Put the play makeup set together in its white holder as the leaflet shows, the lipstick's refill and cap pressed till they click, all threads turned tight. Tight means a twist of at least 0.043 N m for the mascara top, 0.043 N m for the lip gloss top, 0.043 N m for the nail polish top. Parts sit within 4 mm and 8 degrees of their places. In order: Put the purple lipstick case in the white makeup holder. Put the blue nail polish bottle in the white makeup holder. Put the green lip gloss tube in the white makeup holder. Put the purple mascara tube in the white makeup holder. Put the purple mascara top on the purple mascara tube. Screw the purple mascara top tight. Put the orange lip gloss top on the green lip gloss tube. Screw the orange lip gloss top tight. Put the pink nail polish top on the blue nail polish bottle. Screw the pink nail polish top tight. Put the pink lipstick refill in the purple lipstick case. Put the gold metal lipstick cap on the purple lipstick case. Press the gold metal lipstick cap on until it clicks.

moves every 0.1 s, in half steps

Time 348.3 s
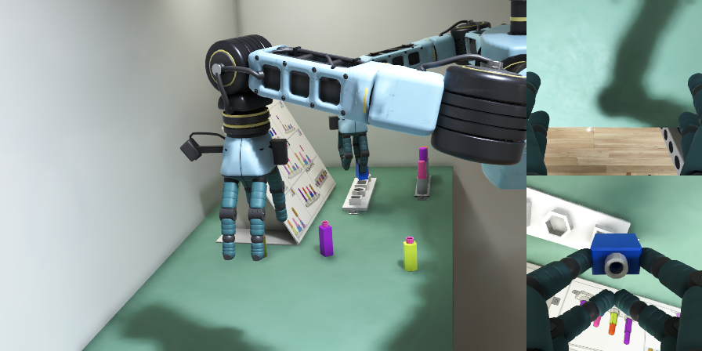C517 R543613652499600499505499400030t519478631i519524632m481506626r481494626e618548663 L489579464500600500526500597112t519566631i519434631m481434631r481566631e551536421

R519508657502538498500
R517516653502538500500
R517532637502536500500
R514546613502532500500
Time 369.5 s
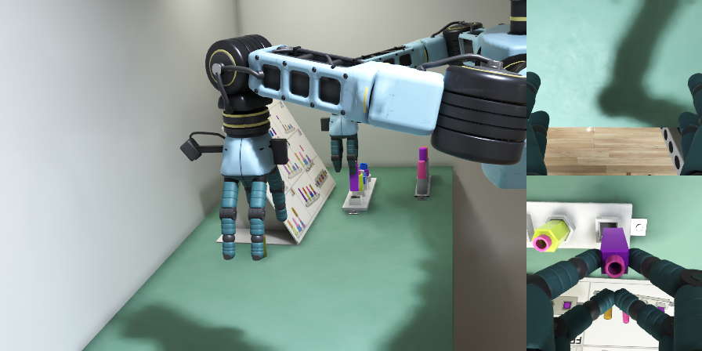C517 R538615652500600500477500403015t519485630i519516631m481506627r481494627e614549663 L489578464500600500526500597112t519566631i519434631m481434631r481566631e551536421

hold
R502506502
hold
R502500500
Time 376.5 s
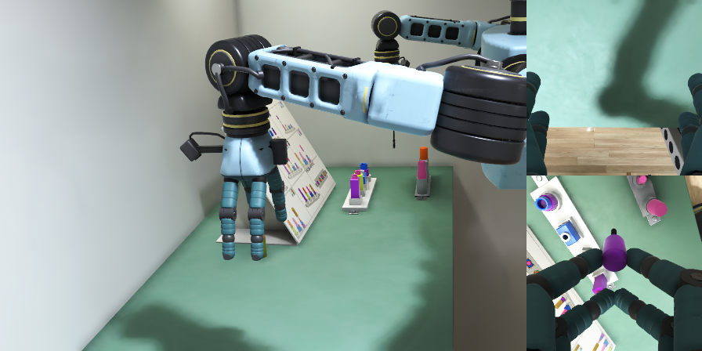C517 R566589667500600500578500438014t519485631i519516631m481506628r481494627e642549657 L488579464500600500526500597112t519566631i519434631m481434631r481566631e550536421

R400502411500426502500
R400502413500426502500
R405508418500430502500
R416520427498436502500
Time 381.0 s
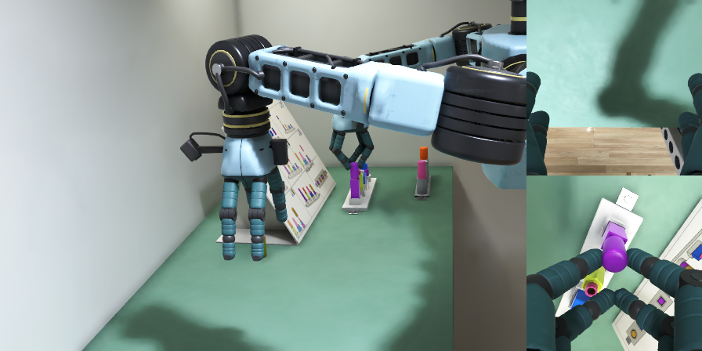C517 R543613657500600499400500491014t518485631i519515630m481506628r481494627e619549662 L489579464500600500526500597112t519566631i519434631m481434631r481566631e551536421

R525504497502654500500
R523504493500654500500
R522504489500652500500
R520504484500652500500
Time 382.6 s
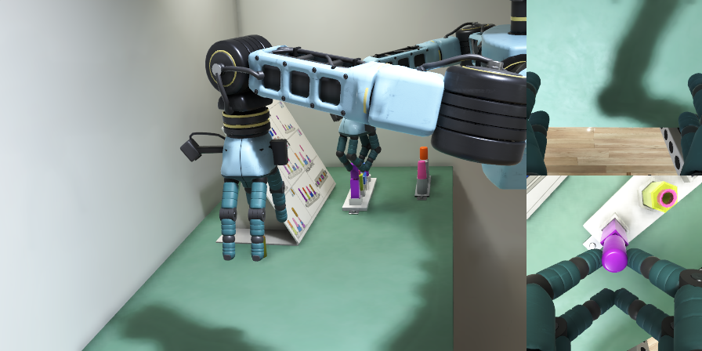C517 R546613648500600501583499556014t518485631i519515631m481506628r481494627e621550662 L489579464500600500526500597112t519566631i519434631m481434631r481566631e550536421

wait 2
R502502500t500508497i500486495m500494498r500505498
R502502500500494500500t500503499i500495498m500498499r500502499
R506502503498472500500t500499500i500501500m500501500r500499500
R509502505498442500500t500497500i500503500m500503500r500497500
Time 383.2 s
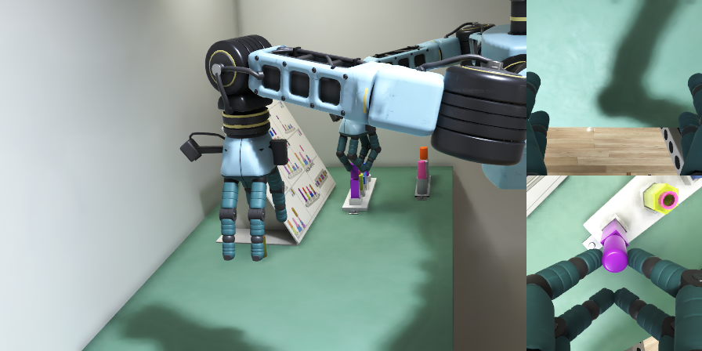C517 R546613648500600501579499561017t518484631i519517631m481507628r481493628e621550662 L488579464500600500526500597112t519566631i519434631m481434631r481566631e551536421

R511500511498408500500t500495500i500505500m500505500r500495500
R512498516500380500500t500493500i500507500m500511502r500489502
R512498520500364500500t500495500i500504500m500511502r500489502
R509498521500356500500m500510502r500491502
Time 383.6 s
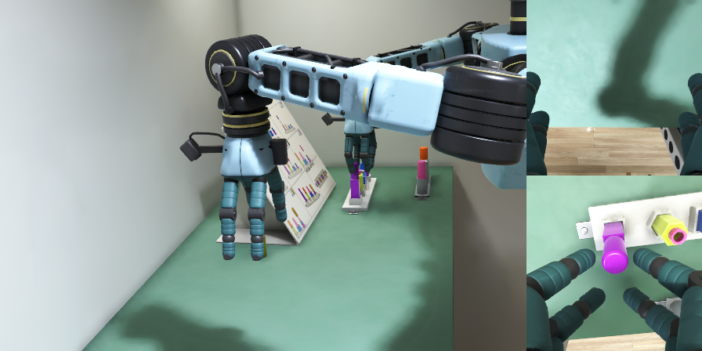C517 R548613651500600501527499596029t518477631i519523631m481517630r481483629e623549662 L489578464500600500526500597112t519566631i519434631m481434631r481566631e551536421

R503498523500352500500r500494501
R497498524500352500500m500504501r500496501
R493500523500352500500
R490500519498352500500
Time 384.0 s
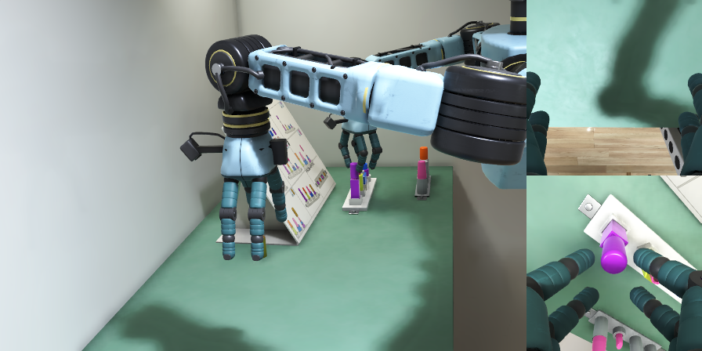C517 R547613655500600500449500586029t518477631i519523631m481522631r481478630e623549662 L489579464500600500526500597112t519566631i519434631m481434631r481566631e551536421

R486500516498352502500
R482500512500352502500
R481500510500352502500
R479498506500352500500
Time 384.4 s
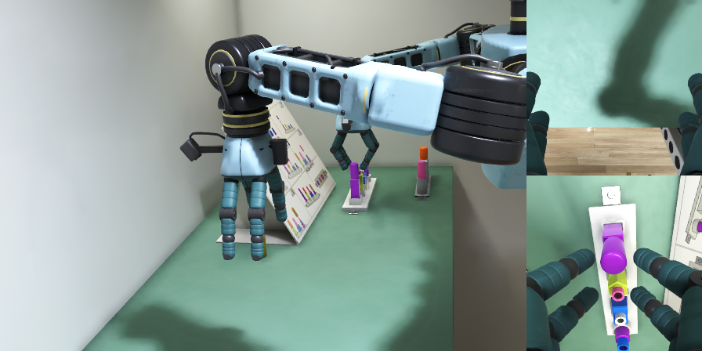C517 R545614657499600499405500532029t518477631i519523631m481522631r481478631e621550662 L489578464500600500526500597112t519566631i519434631m481434631r481566631e551536421

R478498499500352500500
R479498493500352500500e473504503
R481498490500352502500e478502501
R484498486500352502500e478500501
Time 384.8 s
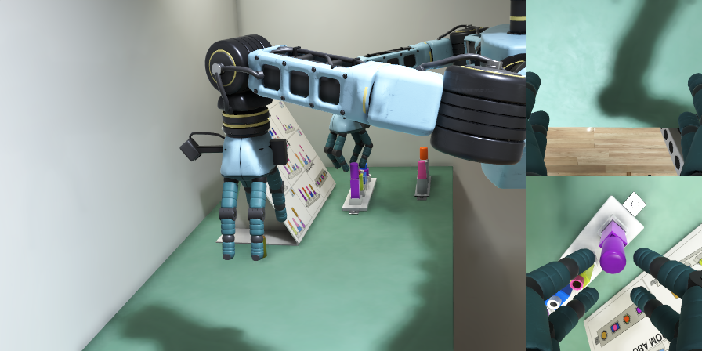C517 R541613656500600499417499445029t518477631i519523631m481522631r481478631e617551662 L488579464500600500526500597112t519566631i519434631m481434631r481566631e551535421

R486500482500352502500e480498502
R488500480500350502500e482500500
R493498479500352502500
R497498477502352502500
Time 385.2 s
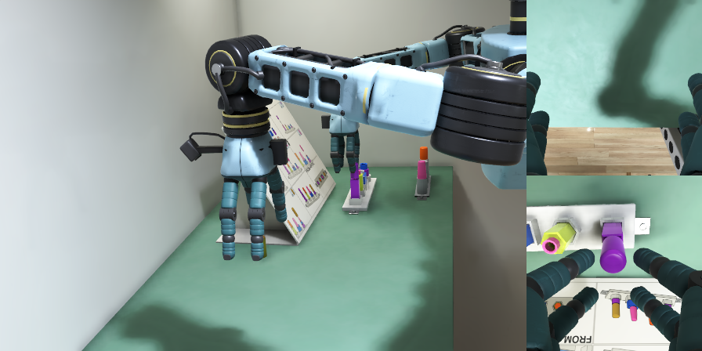C517 R539613653500600499483499401029t518477631i519523631m481522631r481478631e615551663 L488579464500600500526500597112t519566631i519434631m481434631r481566631e551536421

R503498476502352502500
R507500475500352500500
R513500477500352500500
R517500480500352500500
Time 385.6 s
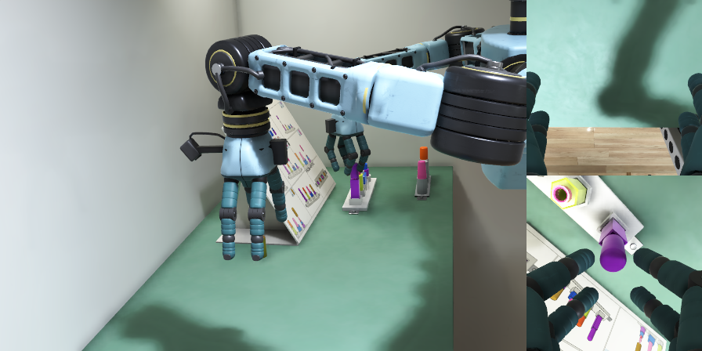C517 R539613649500600500560500420029t518477631i519523631m481522631r481478631e614551663 L488579464500600500526500597112t519566631i519434631m481434631r481566631e551536421

R520498484500352502500
R522498489500356502500
R521498493500374502500
R517500496500400500500
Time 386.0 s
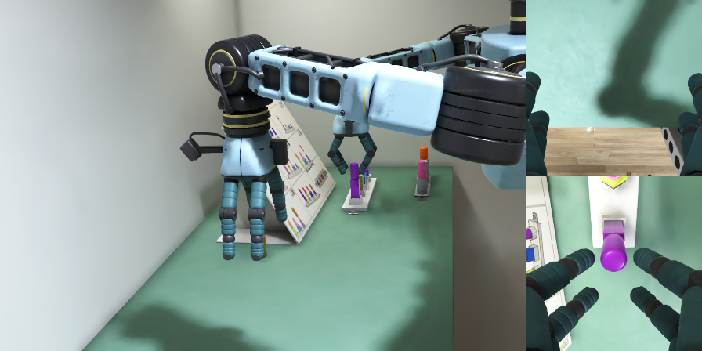C517 R542613647500600500598500483029t518477631i519523631m481522631r481478631e617551662 L489579464500600500526500597112t519566631i519434631m481434631r481566631e551536421

R512500499500436500500
hold
R504498500500486500500
hold
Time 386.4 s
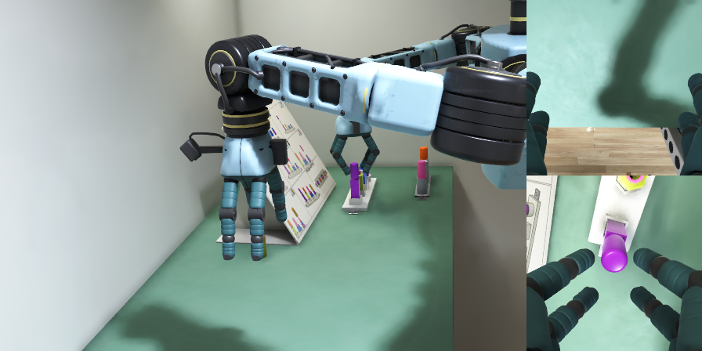C517 R543613647500600500600500503029t518477631i519523631m481522631r481478631e618551662 L488579464500600500526500597112t519566631i519434631m481434631r481566631e551536421

hold
hold
R500500498t500505500i500495500m500495500r500505500
R500502498t500511500i500489500m500489500r500511500
Rt500509500i500491500m500492500r500508500
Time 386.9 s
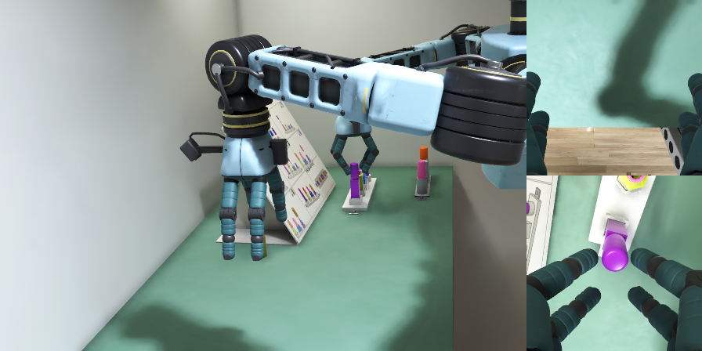C517 R543613647500600500600500504020t518482631i519519631m481518631r481482631e618551662 L489579464500600500526500597112t519566631i519434631m481434631r481566631e551536421

R502498500t500503499i500494499m500495499r500505499
Rt500505497i500489495m500491496r500509496
Rt500510495i500482492m500486493r500514493
R502500500i500484493
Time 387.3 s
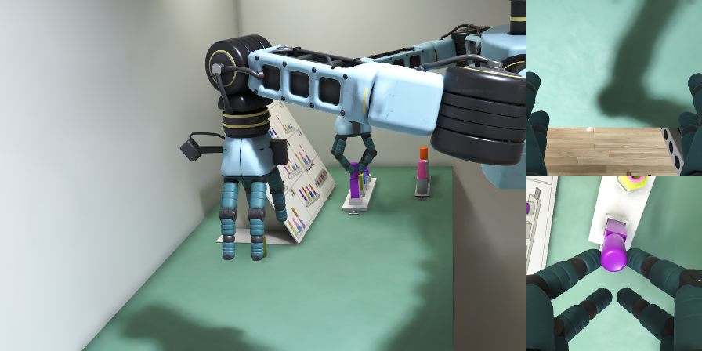C517 R543613647500600500600500504014t518485630i519515630m481507628r481493628e618551662 L488579464500600500526500597112t519566631i519434631m481434631r481566631e551536421

R502502500498504500500t500511496i500484493m500491496r500509496
R500502500498516500500r500507497
R496500500500534500500i500483493
R492500501500562500500t500509497i500486494m500495498r500505498
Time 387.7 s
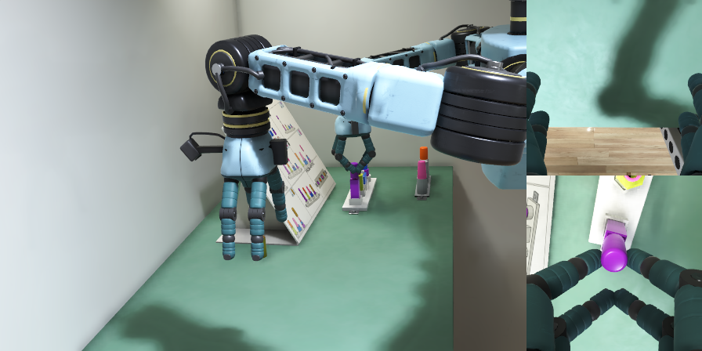C517 R543614647500600499600500497014t518485630i519515630m481506627r481494627e618551662 L489579464500600500526500597112t519566631i519434631m481434631r481566631e551536421

R488500503500586500500
R485500506500610500500i500485494m500494498
R483500508500626500500t500511496i500483493m500492497r500507497
R484500512500636500500e482498502
